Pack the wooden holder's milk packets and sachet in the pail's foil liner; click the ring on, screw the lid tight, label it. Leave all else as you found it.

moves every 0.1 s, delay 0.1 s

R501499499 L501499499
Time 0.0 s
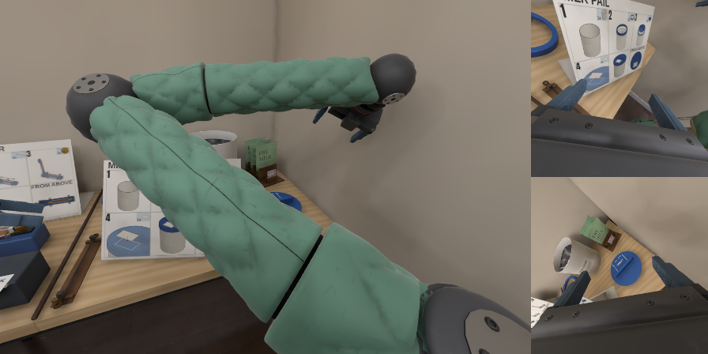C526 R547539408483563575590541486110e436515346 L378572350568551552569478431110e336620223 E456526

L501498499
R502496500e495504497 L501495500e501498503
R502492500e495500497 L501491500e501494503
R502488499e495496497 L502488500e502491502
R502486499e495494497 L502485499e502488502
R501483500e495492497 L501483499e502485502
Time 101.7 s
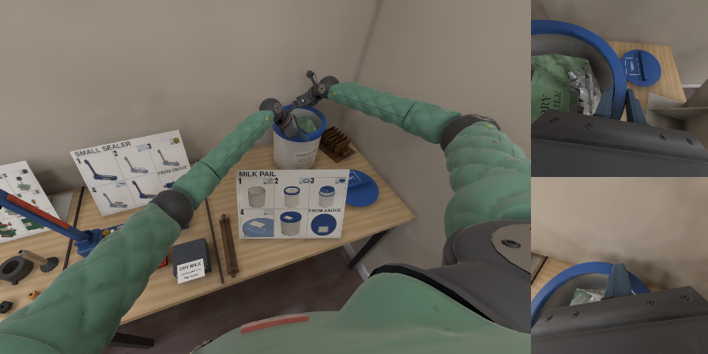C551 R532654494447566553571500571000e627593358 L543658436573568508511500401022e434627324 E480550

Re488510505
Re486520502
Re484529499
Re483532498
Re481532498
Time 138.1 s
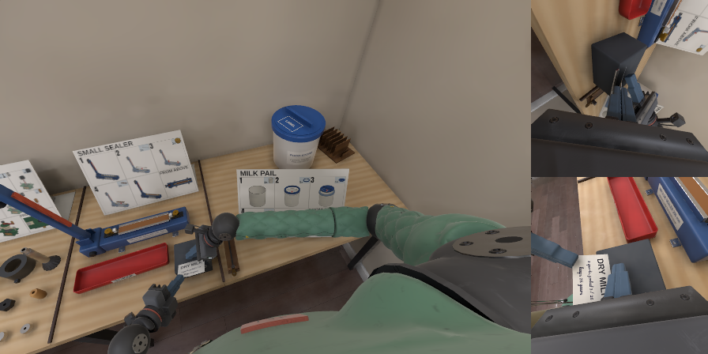C550 R428700324430569481473499596000e591655335 L427695305522547585485415551000e431660134 E480550

R501489499e498496507
R503473503500501499500e501492510
R509461509500503499500e508488511 L500497498e495499500
R518459518500505499500 L500489495
R524461525500507500500 L501480495
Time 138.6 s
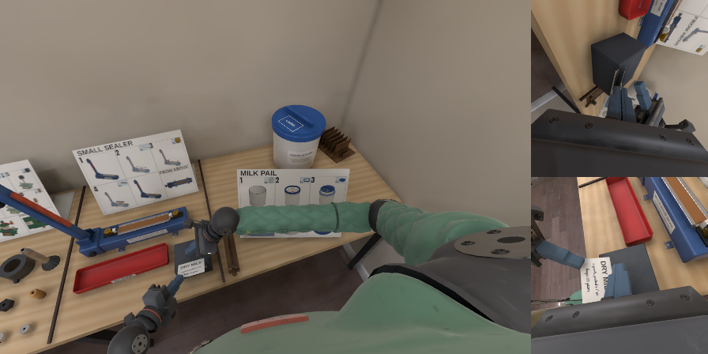C550 R430690325431571483475500597000e594652337 L428695305522547585485415551000e431659133 E480550

R528464529500508500500 L506470503500502500500
R528464531500508499500 L511462514501505500500e495513518
R527464532500508499500 L516459525501506499500e490521531
R526464531500508500500 L518460532501507499500
R526465530500509500500 L518460534501507500500
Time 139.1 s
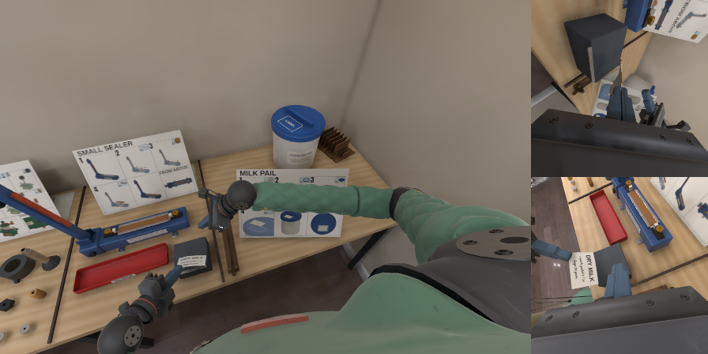C550 R444670341431572493490500599000e606642342 L431678310527547584488415551000e429664139 E480550

R527465530500509500500 L519459534501507500500e490527553
R528466530500508500500 L520459533502508499500e487526557
R529468531500509499500 L520458533502508499500e487525562
R530472533500509499500 L520459533501507499500e488523566
R531475535500509500500 L519461534501508500500
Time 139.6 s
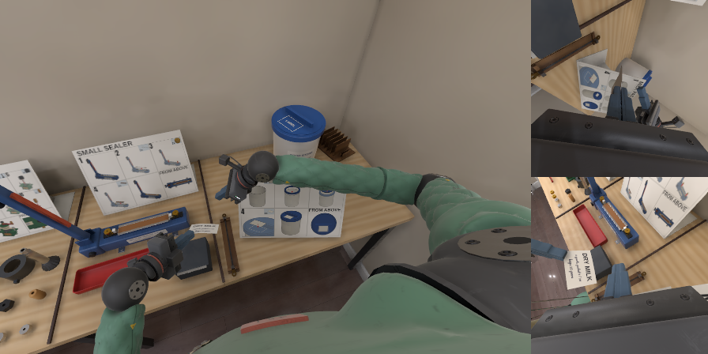C550 R459652358431572504506501600000e621629343 L442657329539544581494414550000e425678167 E480550

R532479536500510500500e527473499 L520463536502508500500
R533483538500511499500 L522466538502509499500
R534487539500511499500 L523471540501509499500
R536491539500511500500 L524475542501509499500
R536495538500511500500 L525480543502510499500
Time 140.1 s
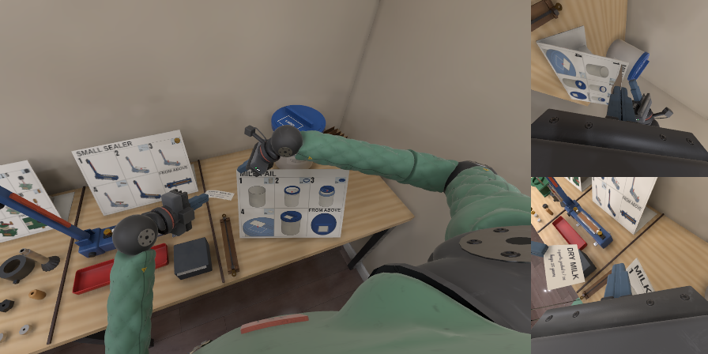C550 R477642379433573516525501597000e635616341 L454638350551543575501413549000e420685204 E480550

R536497539500511499500 L526484544502510500500
R535499538500511499500 L526490545502510500500
R535499538501511499500e516483494 L525495545502510499500
R536499539501511499500 L525497546502510499500
R536498540500511499500 L526498546502510499500
